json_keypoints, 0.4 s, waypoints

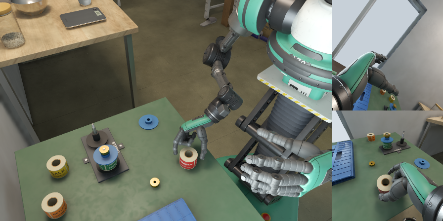R 431 -91 44, 43 39 -82, 64 -77 -2, 48, tips 15 3 124, 15 90 125, 6 44 75, -10 40 66, -22 39 59. L 497 140 377, 41 -91 -2, -86 -38 -34, 96, tips 15 12 123, 21 -106 124, 4 -106 125, -13 -107 122, -28 -104 102. Camera 796 263 749, -43 -56 -71, -79 61 0
{"right": {"points": [379.0, -137.1, 141.6, 408.8, -64.6, 44.6, 452.8, -117.0, 43.0], "thumb": [15.1, 3.4, 124.4], "index": [14.8, 89.8, 125.1], "middle": [6.4, 43.9, 74.7], "ring": [-9.6, 40.1, 65.8], "little": [-21.6, 39.3, 59.4]}, "left": {"points": [447.7, 249.7, 380.0, 447.0, 118.3, 357.7, 546.9, 162.2, 396.9], "thumb": [15.0, 12.0, 123.1], "index": [21.1, -105.6, 124.2], "middle": [4.0, -106.2, 125.3], "ring": [-12.6, -106.9, 121.5], "little": [-28.1, -104.4, 102.2]}}

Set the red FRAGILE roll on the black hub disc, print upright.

{"right": {"points": [378.4, -136.5, 141.3, 412.0, -68.6, 44.1, 448.1, -111.6, 42.8], "thumb": [15.2, 11.1, 124.4], "index": [14.8, 78.8, 125.1], "middle": [6.4, 43.9, 74.8], "ring": [-10.5, 39.8, 65.9], "little": [-21.8, 39.2, 59.6]}, "left": {"points": [447.9, 249.5, 379.9, 447.1, 118.1, 357.6, 547.0, 162.1, 396.9]}}
